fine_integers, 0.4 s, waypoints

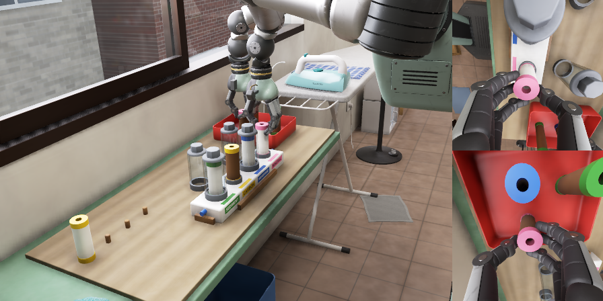R 647 -316 925, 0 1 -100, -100 2 0, 27, tips 0 -20 144, 23 22 146, 0 25 147, -23 3 140. L 490 -146 960, -2 4 -100, 100 0 -2, 25, tips 0 19 144, 23 -22 147, 0 -23 146, -23 -3 140. Base. Camera -43 979 1424, 47 -79 -39, -87 -49 -6
64725,-31618,92512,-21959,22383,57,2739,0,-1960,14353,2303,2173,14641,0,2549,14712,-2303,286,14022,49007,-14567,95968,-21959,-21941,-218,2512,0,1944,14383,2303,-2165,14656,0,-2338,14642,-2303,-265,14047,0,0,0

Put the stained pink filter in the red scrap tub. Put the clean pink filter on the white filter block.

64648,-31655,92255,-21764,22581,84,3043,0,-2130,14358,2303,2320,14618,0,2761,14728,-2303,566,14072,48997,-14559,95959,-21966,-21930,-174,2890,0,2160,14343,2303,-2397,14680,0,-2563,14667,-2303,-545,14097,4,-7,-1
